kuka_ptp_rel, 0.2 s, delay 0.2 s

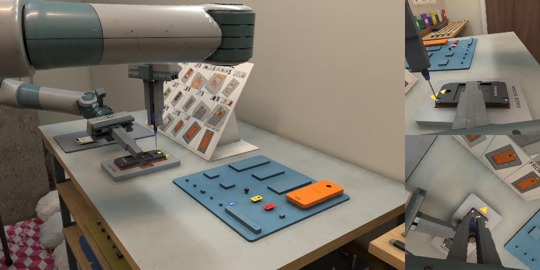R joints 89 46 -88 111 -90 92 -119, 569 -231 116, 0 0 -100, 8 -100 0, 13. L joints 61 16 -85 88 125 -37 109, 504 -216 40, -27 -90 -33, -96 29 0, 0. Torso joints 705. Base. Camera -183 -811 402, 82 47 -33, 50 -87 0

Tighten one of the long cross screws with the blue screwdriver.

R: PTP_REL {A1 -0.71, A2 -0.05, A3 0.05, A4 0.21, A5 -0.90, A6 -0.03, A7 3.89}
R: GRIP(0.1)
L: PTP_REL {A1 -0.17, A2 -0.03, A3 0.03, A4 -0.16, A5 0.00, A6 -0.05, A7 -0.21}
SET_torso({t1 1.7})
